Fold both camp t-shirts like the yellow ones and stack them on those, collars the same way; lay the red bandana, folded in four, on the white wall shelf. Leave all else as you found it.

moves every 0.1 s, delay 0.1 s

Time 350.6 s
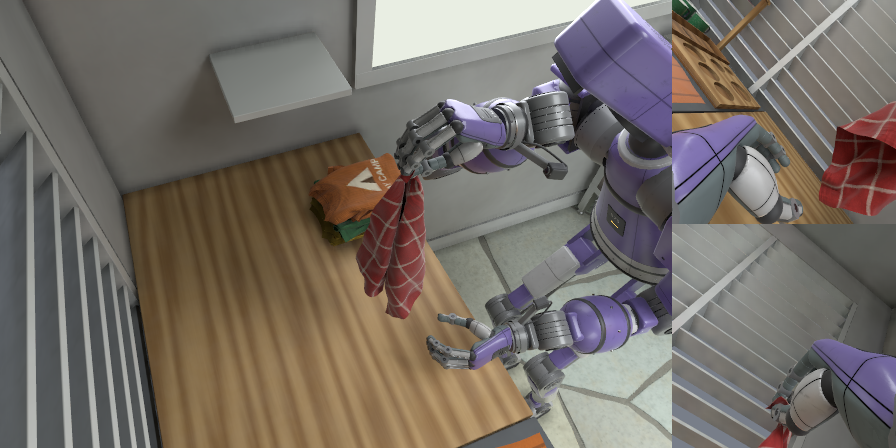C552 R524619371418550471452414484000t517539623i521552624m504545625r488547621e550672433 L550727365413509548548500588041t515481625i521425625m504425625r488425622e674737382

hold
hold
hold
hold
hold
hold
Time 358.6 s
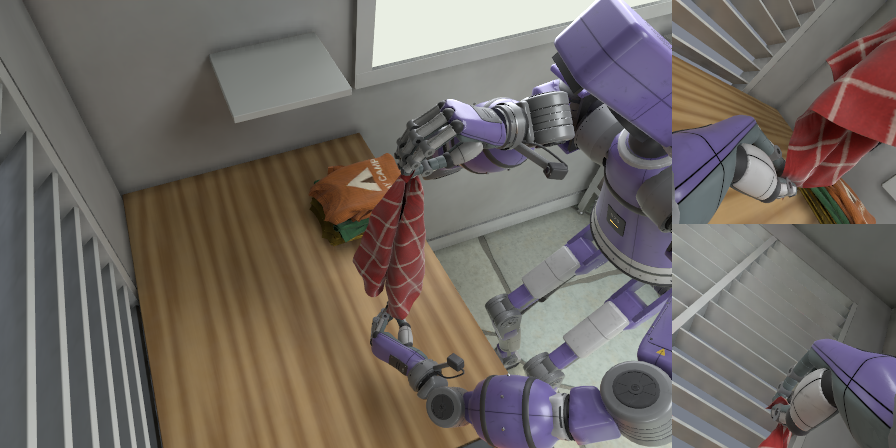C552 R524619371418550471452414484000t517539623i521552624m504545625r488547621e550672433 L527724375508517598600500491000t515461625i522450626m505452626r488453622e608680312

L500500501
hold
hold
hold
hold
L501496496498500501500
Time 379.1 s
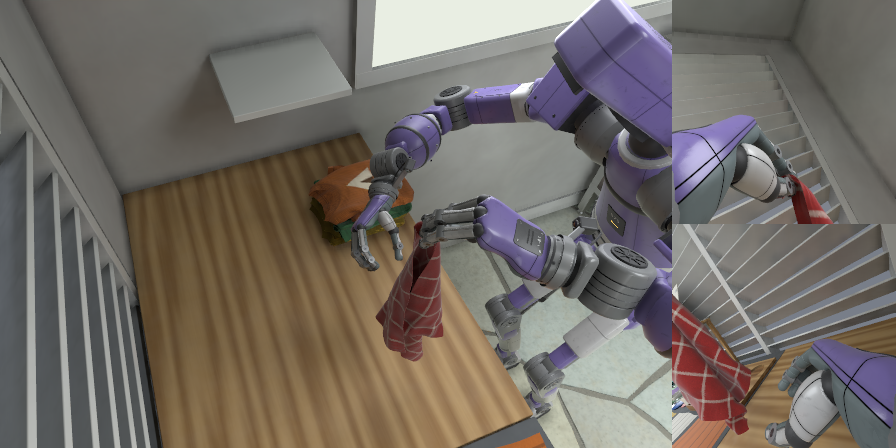C552 R524712398537542417411491456041t515519624i521575626m504575625r488575622e575703507 L530626351420549534550586494000t515460625i522450626m504453625r488453622e646631299

Re492479507
R501500500499502500500 L498500502500497500500e497501500
R501500500499505499500 L496499503500494501500
R502501500500507498500 L494500505499492501500
R502499500499507499500 L493499506499490500500e489493505
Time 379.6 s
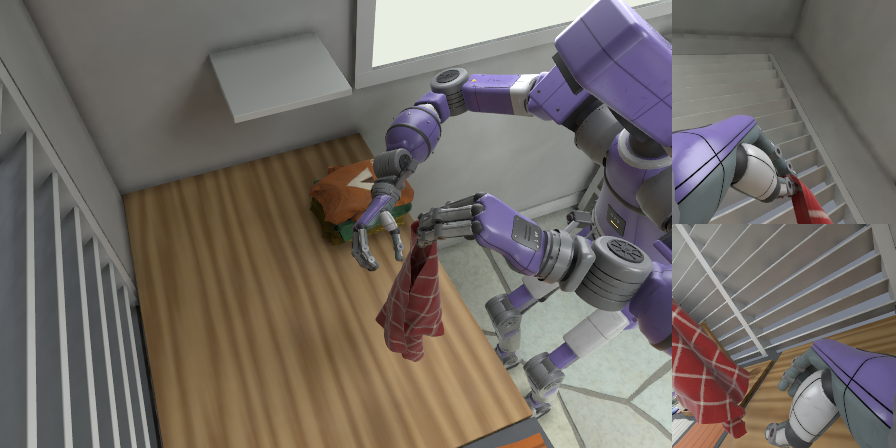C552 R524712398532541415408493462041t515519624i521575626m504575625r488575622e571692511 L528626352417548528549587498000t515460625i522450626m504453625r488453622e644630300

R503499499498508499500 L492500507500490500500e486495505
R503499498498508499500e504502503 L492500507500489500500e484497506
R504499497498507498500 L492500507500489501500e482498506
R503499498498508498500 L492500507500489501500e480498507
R502499499498509499500 L491499507500489500500e478499508
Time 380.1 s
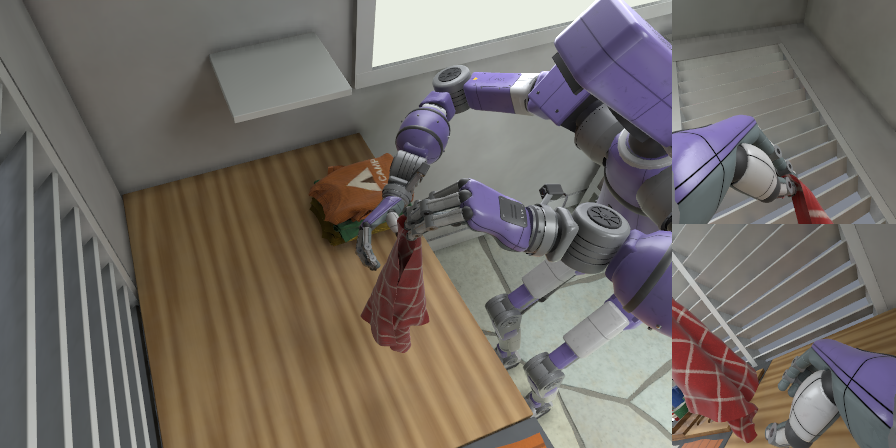C552 R526712397521538410404494474041t515519624i521575626m504575625r488575622e573693512 L524626355413548512549587507000t515460625i522450626m504453625r488453622e637628303

R501500500498509499500e516526495 L491499507500489500500e478500509
R501500499498509499500 L491499507500489501500e477501509
R502499499498509500500 L492500507500489501500e476502510
R502499499498509499500 L491500507500489500500e476500512
R502499499498509499500 L491499507500490500500
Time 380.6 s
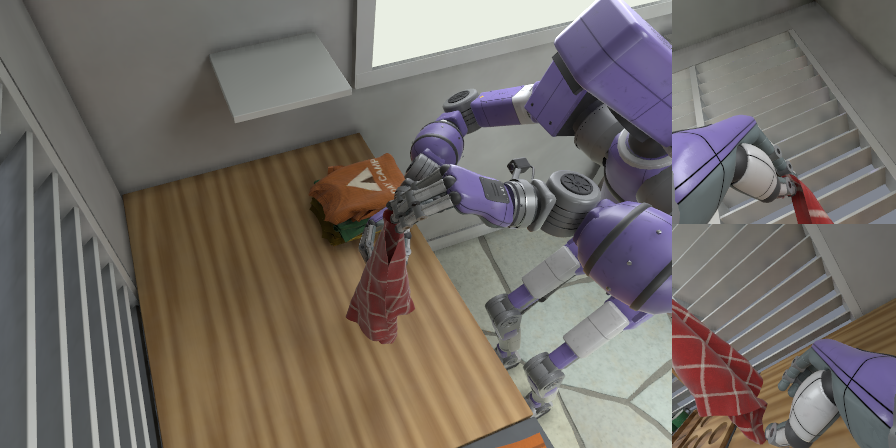C552 R526711397506535406401494491041t515519624i521575626m504575625r488575622e582708509 L519625358412547494546587516000t515460625i522450626m504453625r488453622e625628307

R502500498498509499500 L491499507500489501500
R502500499498509499500 L492500507500489501500
R502500499498509500500 L491500507499489500500
R502499498498508500500 L491500507499489500500
R502499498498508500500 L491500507500490500500
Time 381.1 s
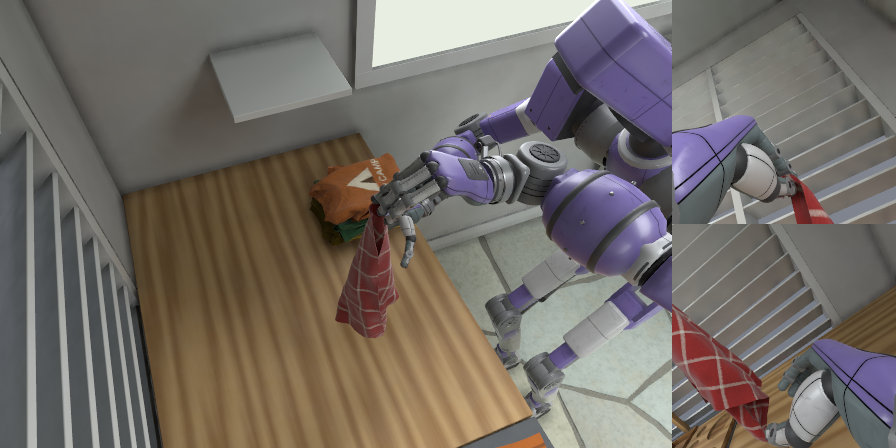C552 R526711396489531405401496510041t515519624i521575626m504575625r488575622e593722500 L514625361415547474541588526000t515460625i522450626m504454625r488453622e611625319

R502499498497509500500e515517483 L491500507500490500500
R503500498497509499500 L491499506500489500500
R503500498498508499500 L491499507500489501500e483495525
R502500499498508500500 L491500507500489501500e484495526
R502499499498509500500 L491500507499489500500
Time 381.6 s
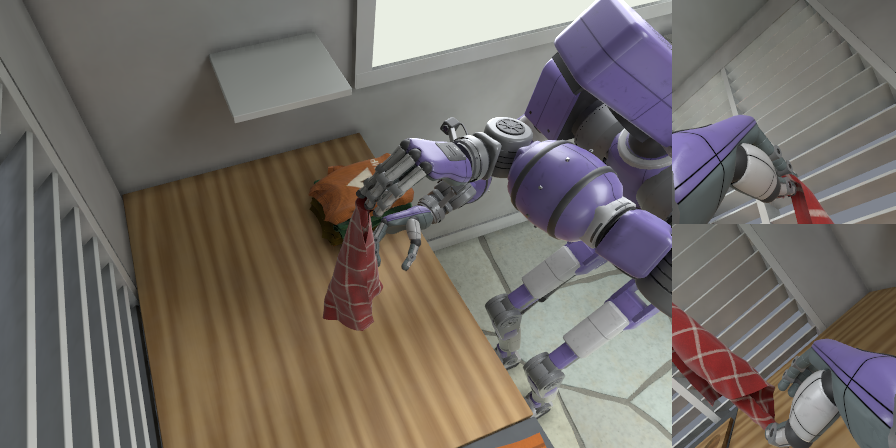C552 R527710395474527407403498526041t515519624i521575626m504575625r488575622e601731490 L509625364422546458534588534000t515460625i522450626m504454625r488453622e601622332

R502499498498509500500 L491499506499489500500
R502499497498509500500 L490500506500489500500
R502500498498509500500 L490500507500490500500
R502500499498509500500 L491500507499490500500
R503500498497508500500 L491499506499489501500
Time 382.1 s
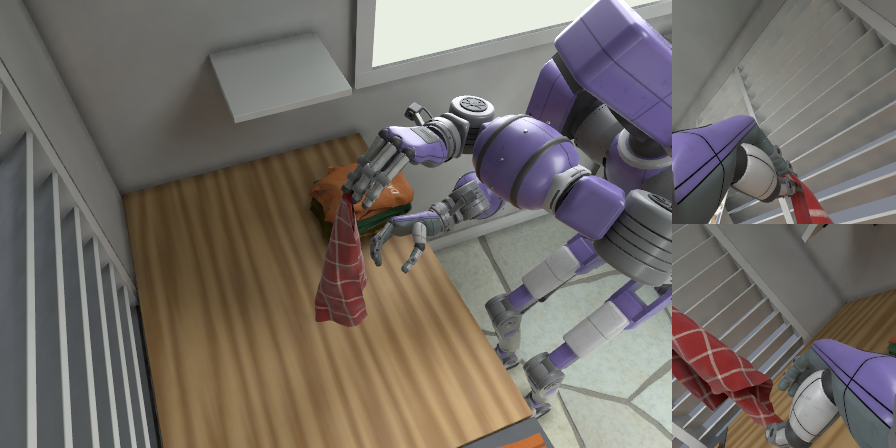C552 R527710395459523412409499542041t515519624i521575626m504575625r488575622e611737477 L505625367432546443527588539000t515460625i523450626m504454625r488453622e593623347

R503500498498508500500 L491499506500490501500
R501500498499507500500 L493499505500492500500
R501500499499504500500 L495500503500495500500
R501500499499502500500 L498500502
hold
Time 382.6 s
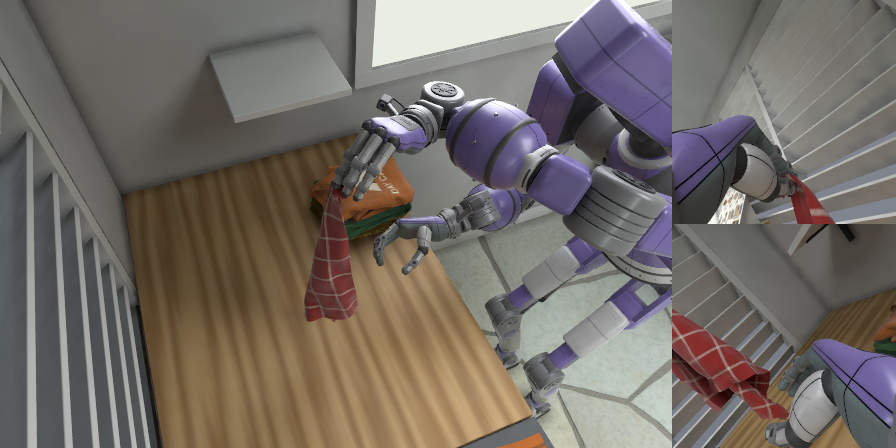C552 R528710394450521416414500551041t515519624i521575626m504575625r488575622e617739469 L502625369440546435521588542000t515460625i523450626m504454625r488453622e589625357

hold
hold
hold
hold
hold
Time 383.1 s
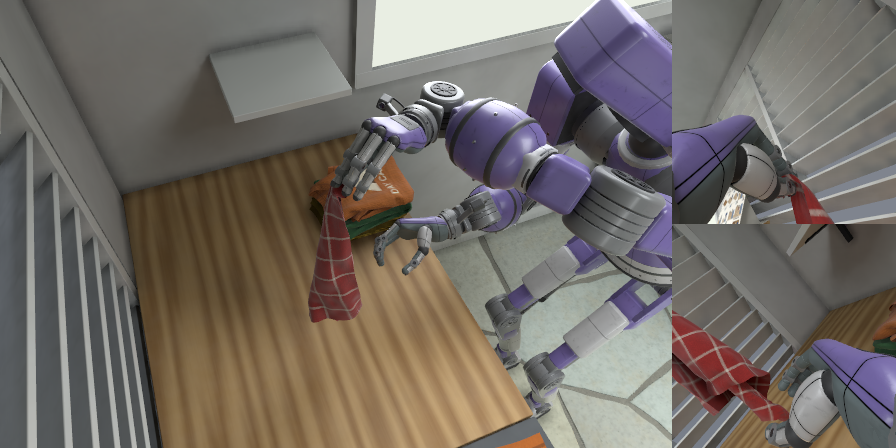C552 R528710394450521416414500551041t515519624i521575626m504575625r488575622e617739469 L502625369439546435521588542000t515460625i523450626m504454625r488453622e589625357

hold
hold
hold
hold
L500500500500499500500
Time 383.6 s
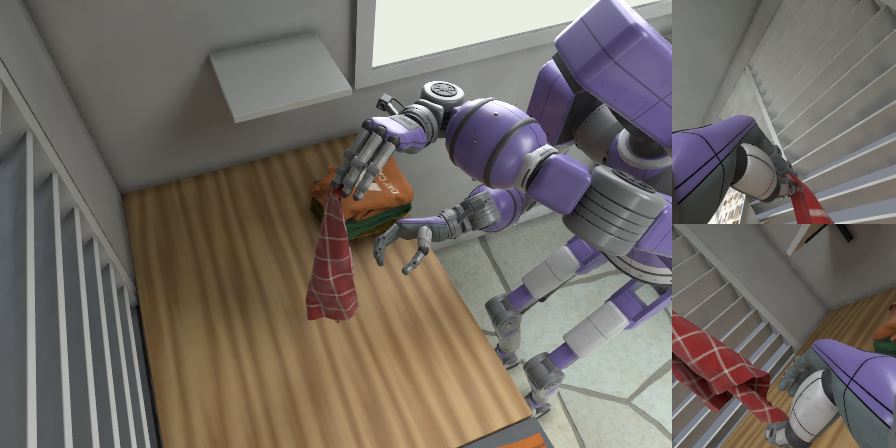C552 R528710394450521416414500551041t515519624i521575626m504575625r488575622e617739469 L502625369439546435521588542000t515460625i523450626m504454625r488453622e589625357

hold
hold
hold
hold
hold
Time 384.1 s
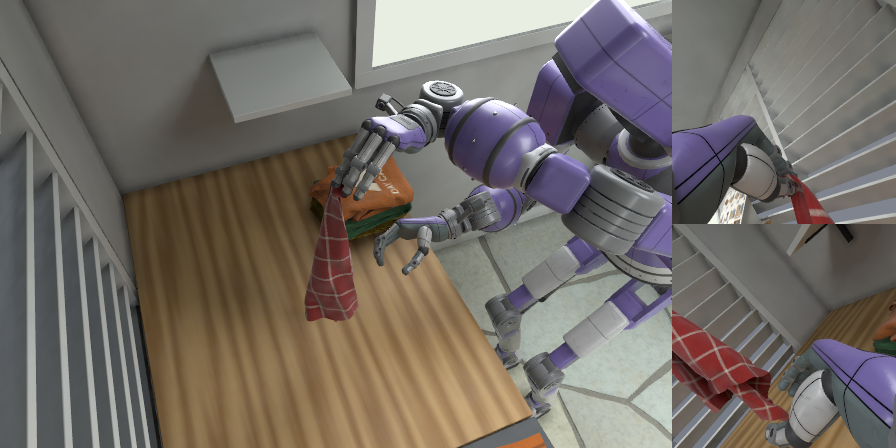C552 R528710394450521416414500551041t515519624i521575626m504575625r488575622e617739469 L502625369440546434521588542000t515460625i523450626m504454625r488453622e589625357

hold
hold
hold
hold
hold
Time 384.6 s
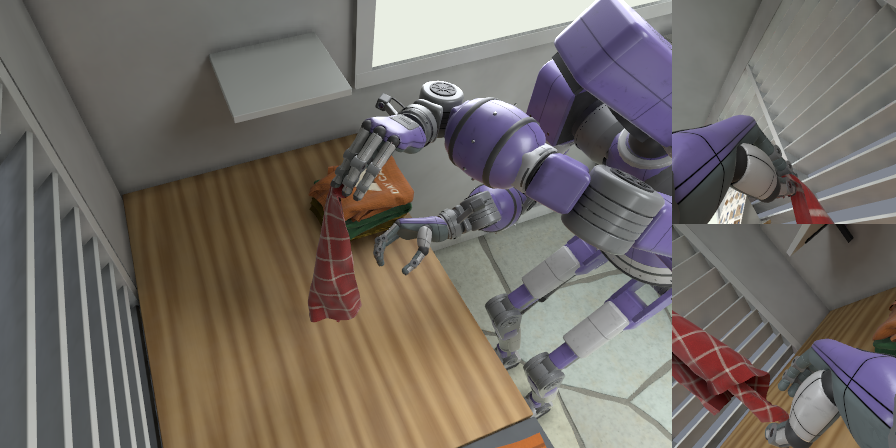C552 R528710394450521416414500551041t515519624i521575626m504575625r488575622e617739469 L502625369440546434521588542000t515460625i523450626m504454625r488453622e589625357

hold
hold
hold
hold
hold
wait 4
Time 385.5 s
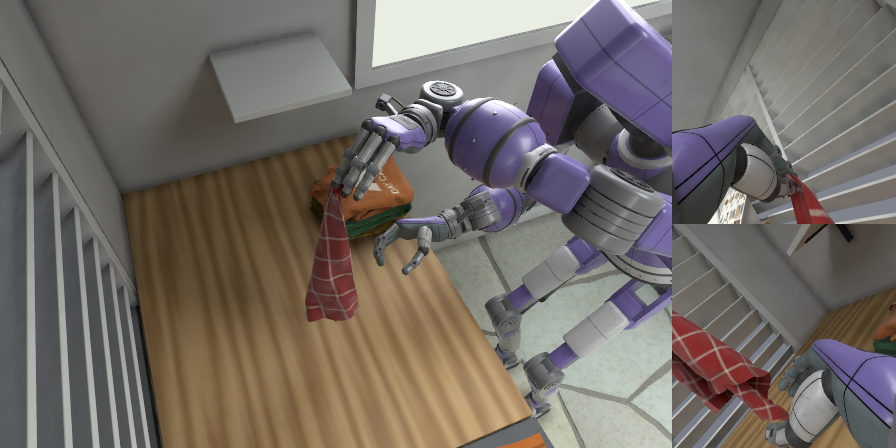C552 R528710394450521416414500551041t515519624i521575626m504575625r488575622e617739469 L502625369440546434521588542000t515460625i523450626m504454625r488453622e589625357

hold
hold
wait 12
R498499496499501501500t500503500i500496500m500497500r500497500e498500497
R496497491497503502500t500506500i500494500m500495500r500495500e497500491
R495496485495505504500i500494500r500495500e497501484
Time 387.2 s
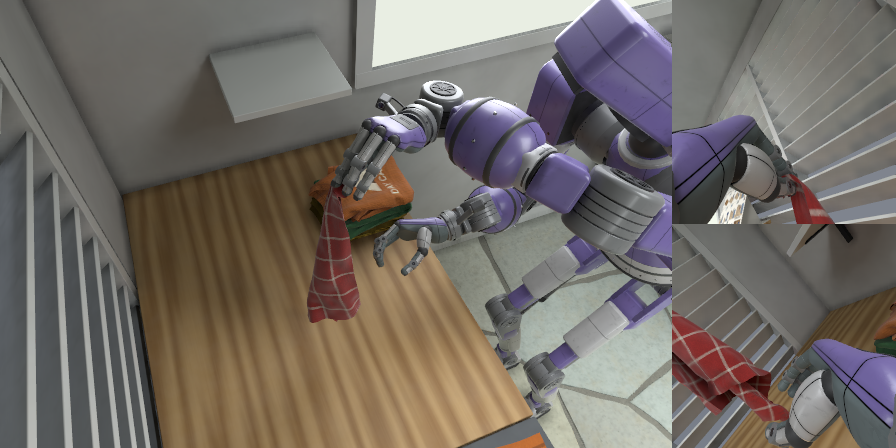C552 R527709392448518417415500553036t515521624i521571626m504573625r488573622e616739467 L502625369440546434521588542000t515460625i523450626m504454625r488453622e589625357

R493495481494506504500t500504500i500494500m500495500r500495500e496501479
R492494480493506505500t500503500m500495500r500495500e495500477
R493494479493506505500t500503500e494499478
R493495479493506505500t500504499i500497499m500499500e492498478
R492494480493506505500t500501500i501500500m500499500e490497479
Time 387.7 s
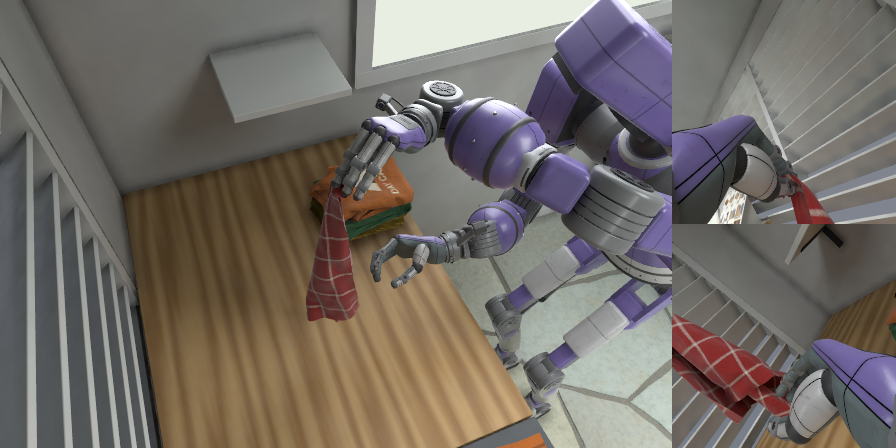C552 R523706383438505421421500562024t515526624i521565626m504566625r488566622e614739457 L502625369440546434521588542000t515460625i523450626m504454625r488453622e589625357

R492494479494506505500t500502500i500499500e487496480
R493494480494506505500t501507499i500496499m500498500e485495481
R495496484495505504500t500500501i500501500m500500501e487496485
R496497488497504503500m500501500e489496490
R498498494t499496501m500501500
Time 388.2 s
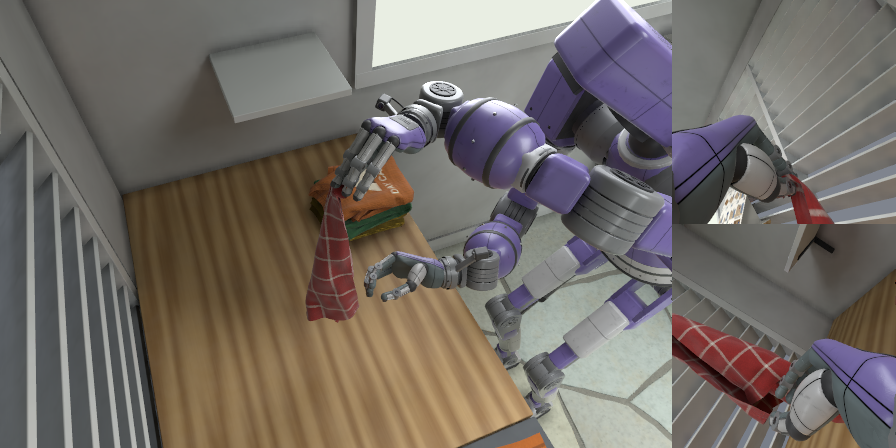C552 R519702372430490429429500570021t515529625i521565625m504566626r488566622e606737446 L502625369440546434521588542000t515460625i523450626m504454625r488453622e589625357

Rt500499500
R500501500500500500500
hold
hold
R498499498e495499501
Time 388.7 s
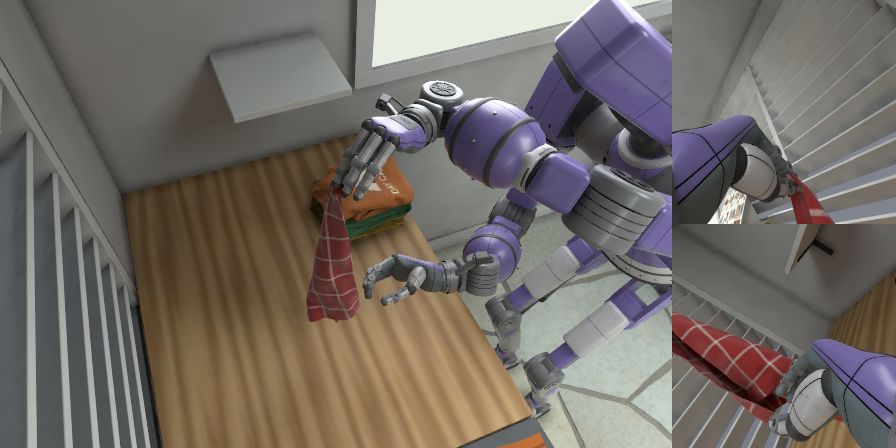C552 R519702372430490430429500571023t515528625i521566625m504566625r488566622e606736446 L502625369440546434521588542000t515460625i523450626m504454625r488453622e589625357

R495498496500499500500e488498501
R492498493e483496500
R490497490500499500500e484495496
R490497489500499500500e487494494
R490497489500498500500e484493496
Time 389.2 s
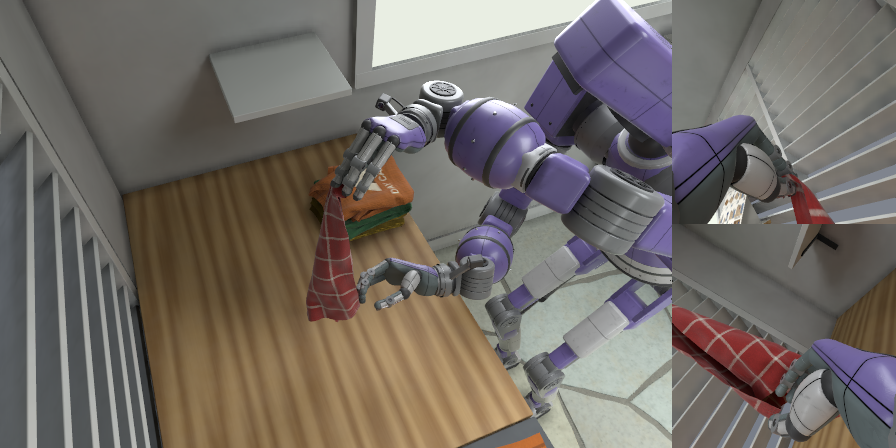C552 R515701368431490429428500570023t515528625i521566625m504566625r488566622e600735445 L502625369440546434521588542000t515460625i523450626m504454625r488453622e589625357

R490497489500498500500e480492499
R490497490500498500500e483493498
R492498491500498500500
R495499493500498500500
hold
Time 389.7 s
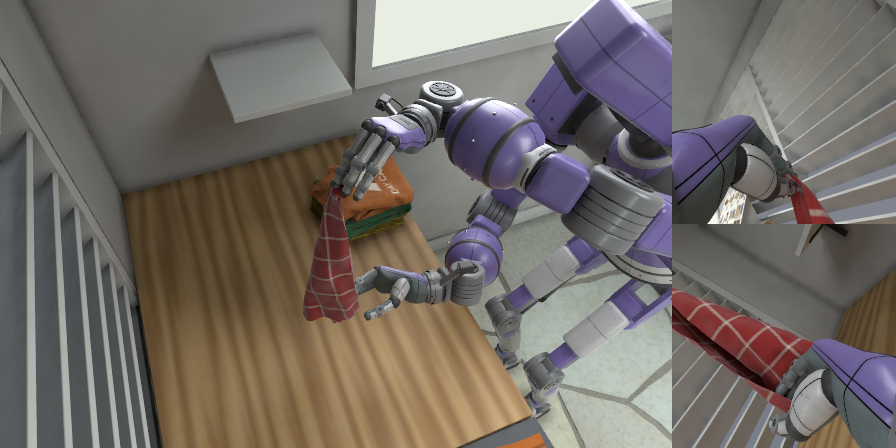C552 R510700363433489426426500567023t515528625i521566625m504566625r488566622e592731443 L502625369440546434521588542000t515460625i523450626m504454625r488453622e589625357

R499500500
hold
hold
hold
hold
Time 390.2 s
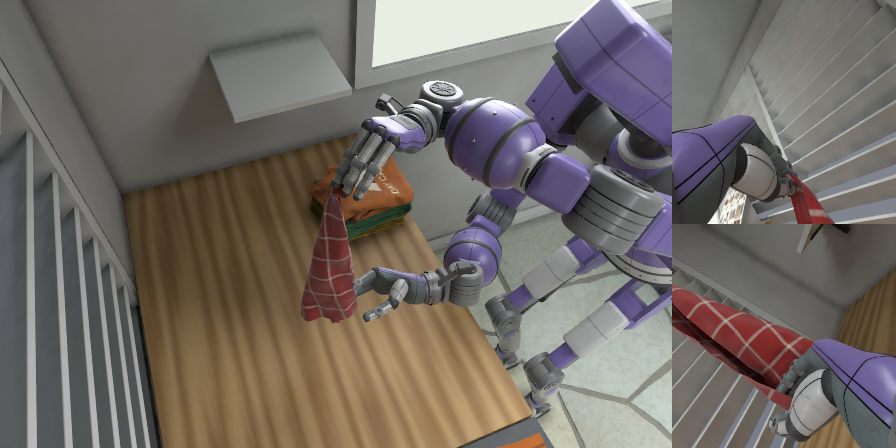C552 R510700362434489426425500567023t515528625i521566625m504566625r488566622e591731443 L502625369440546434521588542000t515460625i523450626m504454625r488453622e589625357

hold
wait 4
Rt500503500i500497500m500498500r500497500
Rt500506500i500495500m500495500r500495500
R499500499i500494500m500495500r500495500
Rt500505500i500494500m500495500r500494500
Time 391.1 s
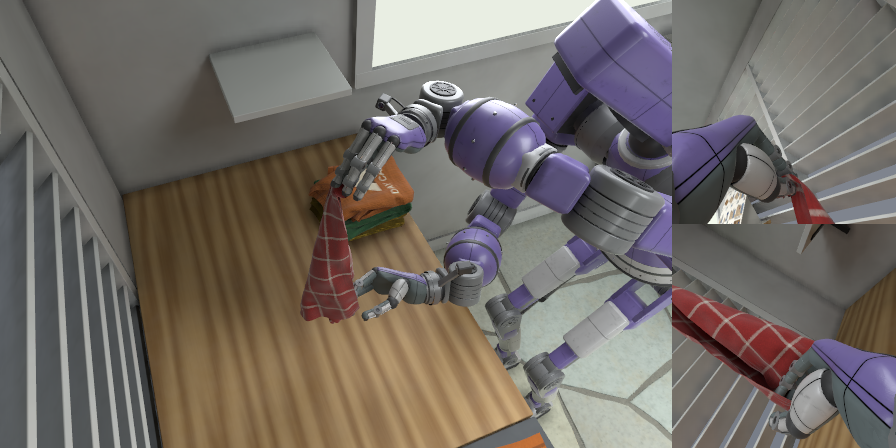C552 R509700362434489426425500567014t515533625i521561626m504562625r488562622e591731443 L502625369440546434521588542000t515460625i523450626m504454625r488453622e589625357

Rt500505500i500494500m500495500r500495500
Rt500505500i500494500m500495500r500494500
Rt500505500i500494500m500494500r500494500
Rt500505500i500494500m500494500r500494500
Rt500506500i500493499m500494500r500494500
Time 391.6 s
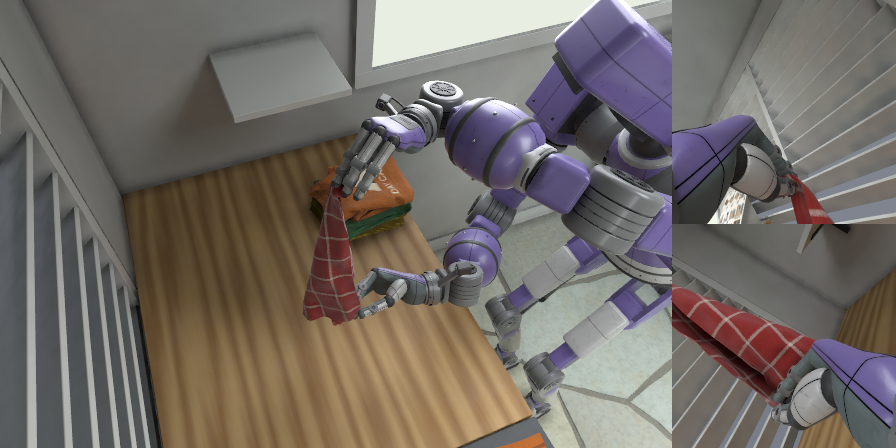C552 R509700362434489426425500567000t515539625i521553626m504555626r488553622e591731442 L502625369440546434521588542000t515460625i523450626m504454625r488453622e589625357

Rt500507499m500494499r500494500
Rt500507499m500494499
Rt500508497i499494498m500498499
Rt501514495i498491497m501497498
Rt502519493i498488495m501495497
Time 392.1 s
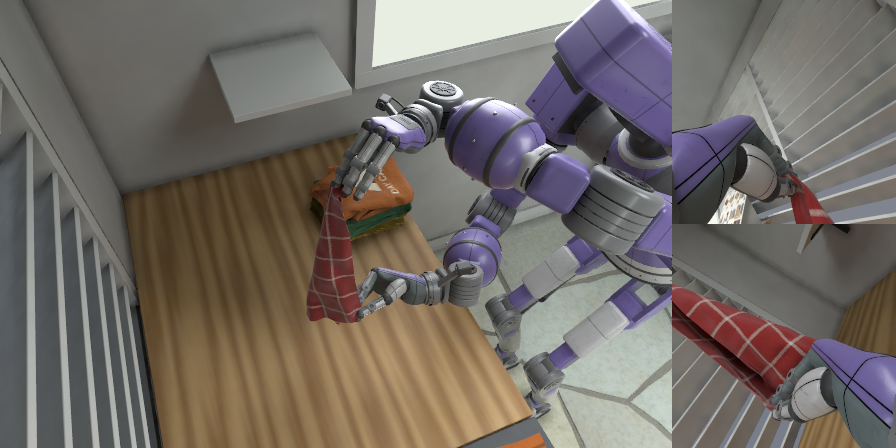C552 R509700362434489426425500567000t514540625i521551626m504550626r488547622e591731442 L502625369440546434521588542000t515460625i523450626m504454625r488453622e589625357

hold
hold
hold
R499499500
hold
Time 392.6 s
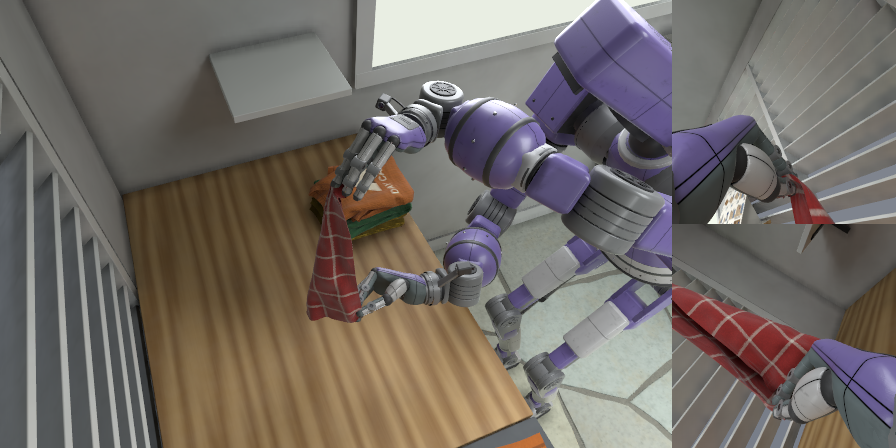C552 R509700362434489426425500567000t514542625i521551626m504550626r488546622e591731442 L502625369440546434521588542000t515460625i523450626m504454625r488453622e589625357

R499500500
R499500499
hold
R499500500
hold
hold
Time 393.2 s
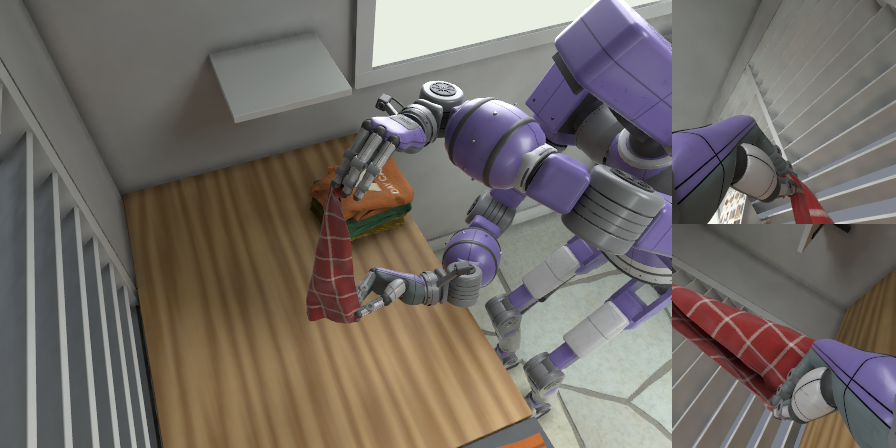C552 R509700362434489426425500567000t514542625i521551626m504550626r488546622e591731442 L502625369440546434521588542000t515460625i523450626m504454625r488453622e589625357

hold
hold
hold
R500500502501499499500 L501500499500502500500e500502494
R501499506502497498500 L502501498500503500500e500505489
R501498509502495498500 L503502497500504500500e500506486
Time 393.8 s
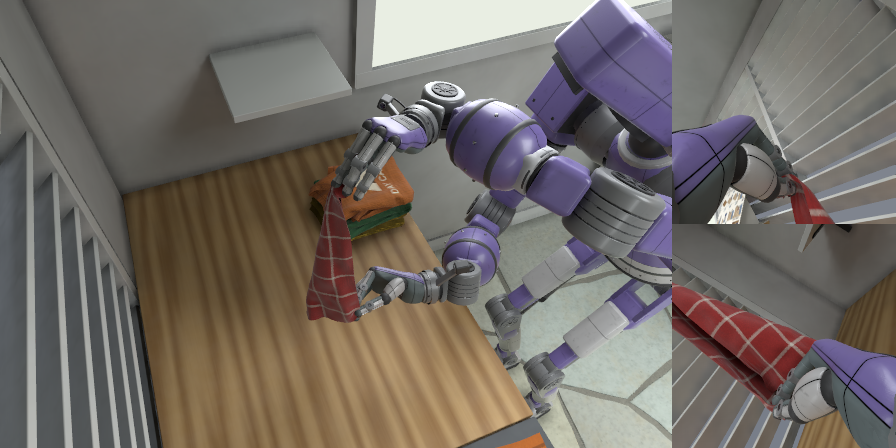C552 R509700363434491425425500566000t514542625i521551626m504550626r488546622e591731443 L502625369439546435522588542000t515460625i523450626m504454625r488453622e589626356

R501497512503494497500 L504501497500505500500e503503483
R501496513504494497500 L505501496500505500500e505500483
R502497513504494497500 L505501496500506500500
R502497513504494498500 L505502496500506500500
R501497512504494498500 L504501497500505500500
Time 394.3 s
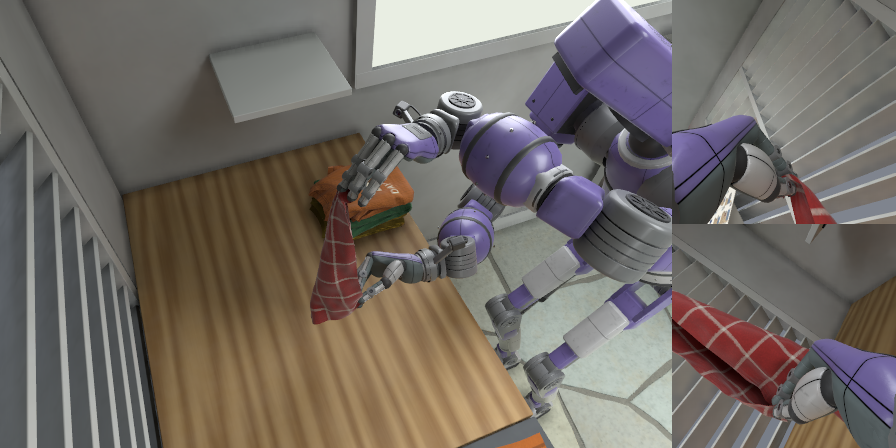C552 R510698369443499418418500557000t514542625i521551626m504550626r488546622e588731453 L504625367433545442526588539000t515460625i523450626m504454625r488453622e591627347

R501497510503495498500 L503501497500504500500
R501498507502496499500 L503501498500503500500
hold
L500500500500501500500
R500500500
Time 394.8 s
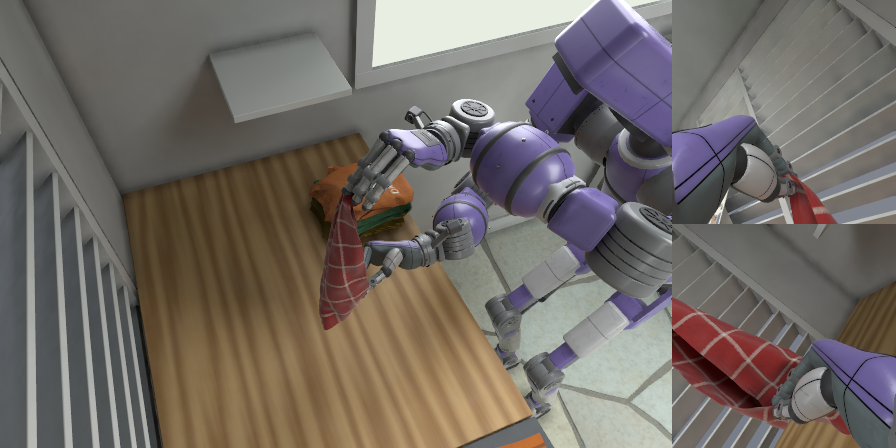C552 R511697372449503414414500551000t514542625i521551626m504550626r488546622e585730461 L505626366429545446528588537000t515460625i522450626m504454625r488453622e593627342

hold
hold
hold
hold
hold
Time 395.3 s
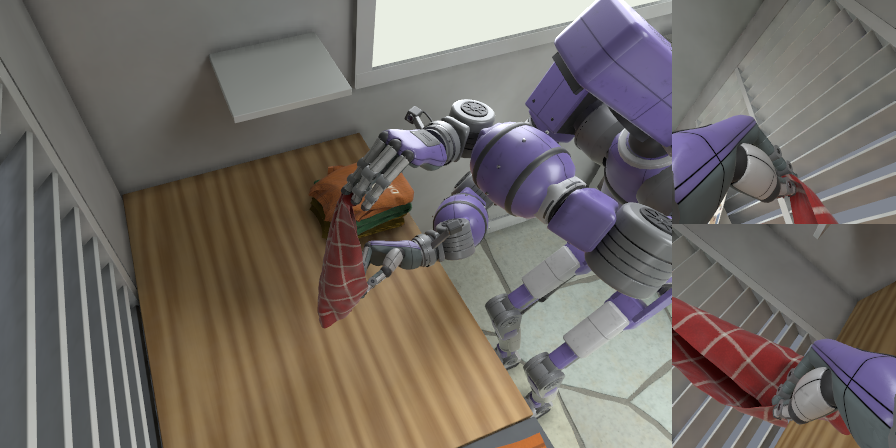C552 R511697372449503414414500551000t514542625i521551626m504550626r488546622e585730461 L505626366429545446528588537000t515460625i522450626m504454625r488453622e593627342

hold
hold
hold
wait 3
R500498504503499499500t502516494 L499500498501500499500
R500495507505498499500i499489496m500496498 L498500495502500498500t501484494
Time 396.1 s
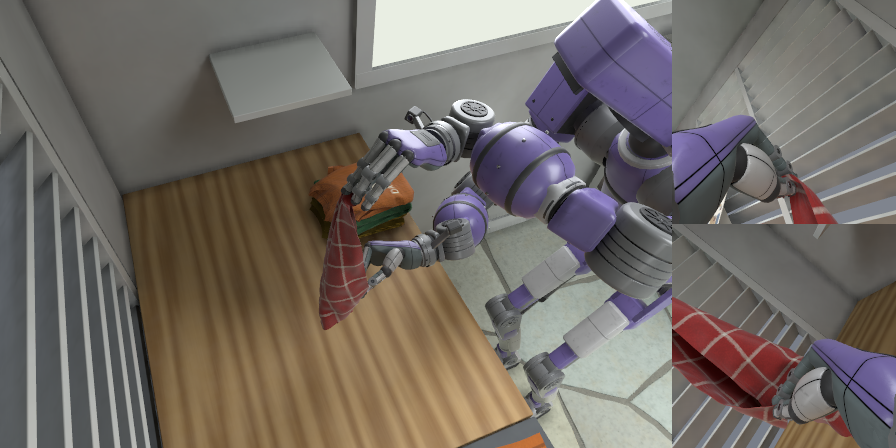C552 R511697373449504414414500551000t514542625i521551626m504550626r488546622e585730461 L505626366429546446528588537000t515460625i522450626m504454625r488453622e593627342

R500493511508496499500t502514495 L496500493502500498500t501485494i498510496
R501491513511495499500i499490496 L495500491503500497500t501485495m500503498
R501490514512495499500 L494500491503500496500t501486495i498509496
R501490514513496500500t502514495 L494499490503500496500
R502490513512496500500e481482521 L495500491503500497500
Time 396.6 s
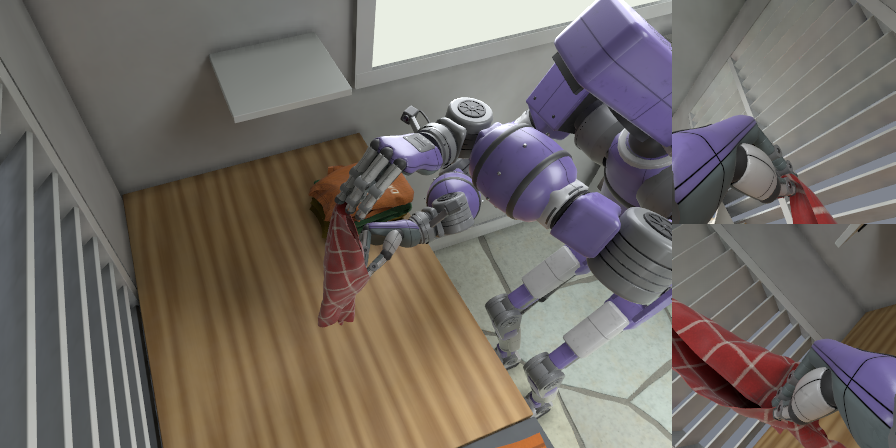C552 R511694379456521413410493544000t513541625i520549625m504550626r488546622e578725470 L503626362432552448533585542000t515460625i523450626m504453625r488453622e594628340

R502489513512496500500 L495500491503500497500
R501489513512496500500 L494501492503500496500
R501490513512496500500 L494501491503500496500
R501490512513496500500 L494501492503501496500i498509497m500503499
R502489511512497501500 L495500492503500497500t501487496
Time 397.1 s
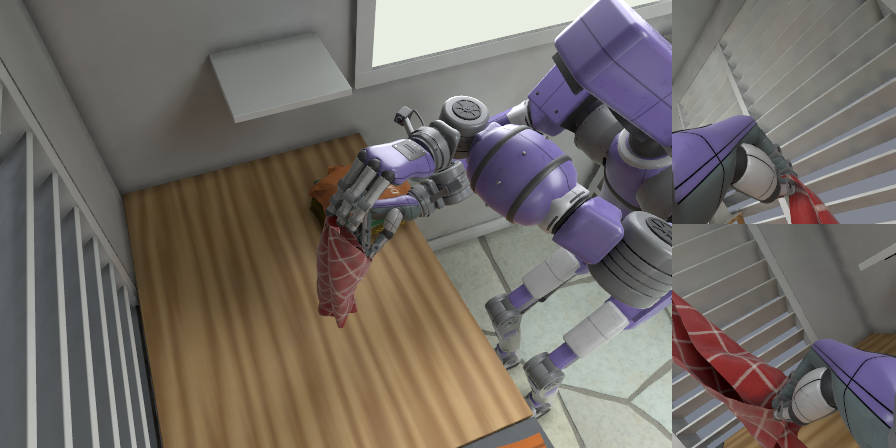C552 R513689386462541417407483534000t513540625i520548625m504550626r488546622e569715479 L500627357436560452539579546000t515459625i523449626m504453625r488453622e594628339

R502488511512497501500 L495500492503500497500
R502488511512497501500 L494502493503500496500e501499500
R501488512512497502500 L494503492503500496500e501497501
R502488511512497502500t503514496i500494498 L494504493502501496500
R503487511511498502500 L494505492502500496500
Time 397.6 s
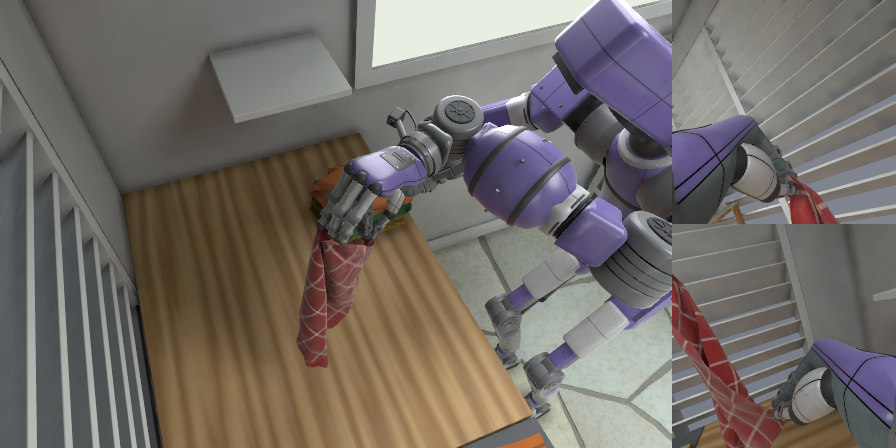C552 R514683393465558426406474524000t513540625i520547625m504550626r488546622e563705485 L497628353441567455545574551000t515460625i522450626m504453625r488453622e594628339

R502486511511498502500 L494506492503500496500
R502487510512498503500e490479506 L494508493503500496500
R502487510512498503500 L494509493503501496500
R502487509511498503500 L494510494502501496500
R502487509511499503500 L494510493502500496500
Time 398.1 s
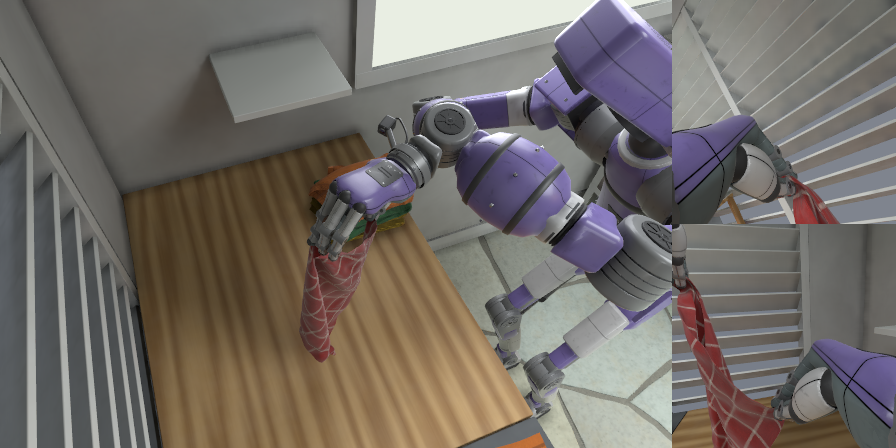C552 R515676400464572440407465512000t513541625i521548625m504550626r488546622e557693488 L493633349446574459551567554000t515460625i522450626m504453625r488453622e593630339

R502488508511499504500 L495511495503500496500
R501489508511499504500 L495511496503500496500
R501490507510499504500 L495511497502501496500
R501491506510499504500 L496511498502501496500
R500491505510500505500 L496513498502500495500
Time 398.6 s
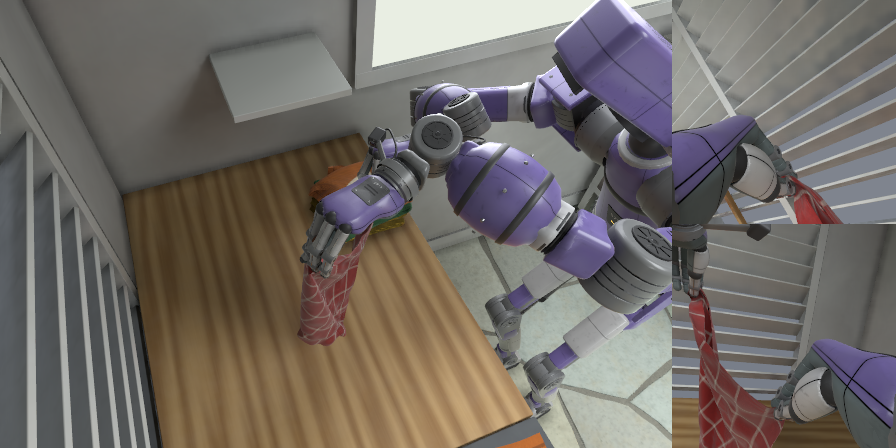C552 R516670404460579455410456503000t513541625i521548625m504550626r488546622e554686488 L491639347452580463557560556000t515460625i522450626m504453626r488453622e591633340

R500491505510500505500 L496514499502500495500
R500492505510500505500 L496515499503501496500
R500492505510500505500 L496515498503501496500
R501493504509500505500 L496516498502500496500
R501493504509501505500 L496517499502500496500
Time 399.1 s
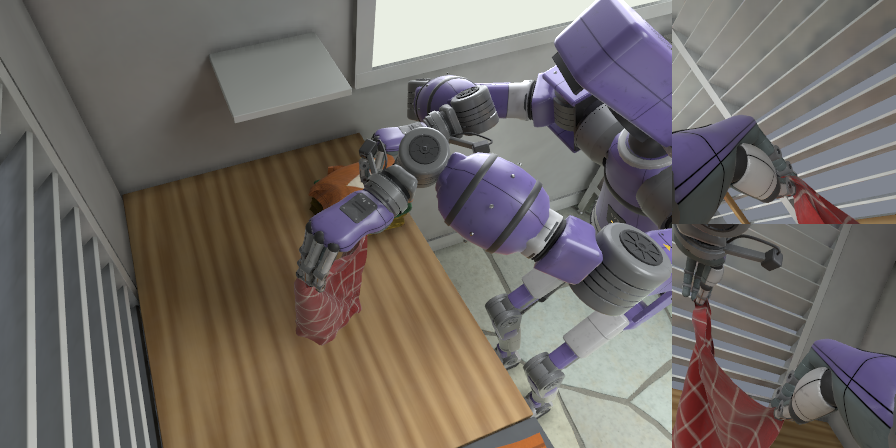C552 R516666408452582470415448494000t513541625i521548625m504550626r488546622e552680487 L489648346459585467562552559000t515460625i522450626m504453626r488453622e589637341

R500493503509501506500e497488499 L496518500502501495500e499504503
R500494503509501506500 L497519500502501495500
R500494503509501506500 L498520500502501496500
R500495502508501505500 L497520500502501496500
R500496501506501505500 L498516500502501496500
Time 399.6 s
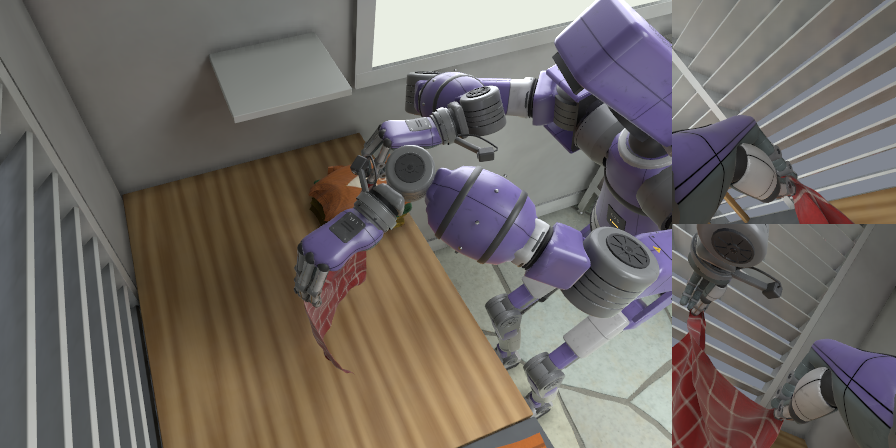C552 R515663410443581483420441487000t513542625i521548625m504550626r488546622e550676486 L488657346465589471566546559000t515460625i522450626m504453626r488453622e588639342

R500497501504501504500 L499512501501500497500
L500506500
L500502500
hold
hold
